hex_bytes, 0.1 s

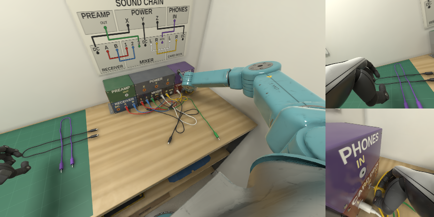R 148 495 651, -36 84 41, 88 17 43, 0, tips 17 36 106, 19 56 108, 7 45 63. L -445 391 158, 3 88 47, 76 29 -58, 12, tips 17 -28 107, 17 -66 108, 6 -44 74. Base. Head -33 45. Camera 510, 0 71 71, 100 0 0

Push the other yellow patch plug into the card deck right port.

814800809800800800FFF800800800800800800800800800800800800800800800E0D800800800800800800800800800800800800800800
